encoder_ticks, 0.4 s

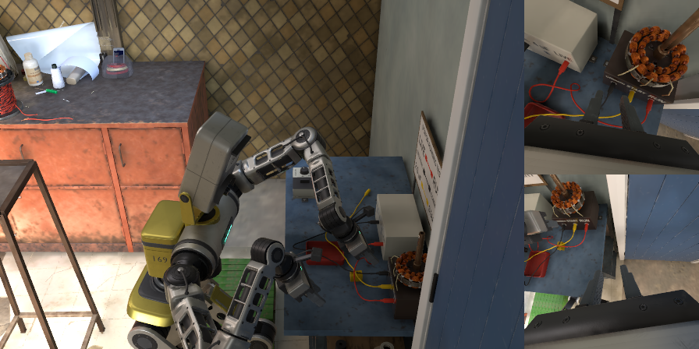R joints 89 60 -43 124 -87 101 37, 400 -216 1004, 52 24 -82, 42 -91 0, 31. L joints 122 14 -112 96 -97 81 102, 522 62 899, 55 22 -80, 38 -93 1, 31. Torso joints 227. Base. Camera 521 -1236 2090, -19 80 -57, 98 21 -4
3057,2735,1563,3455,1063,3196,2469,31,3431,2213,778,3141,945,2967,3209,31,227,0,0,2048

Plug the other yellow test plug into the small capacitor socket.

3058,2734,1563,3455,1063,3197,2469,31,3478,2365,727,3276,942,3012,3291,31,227,0,0,2048
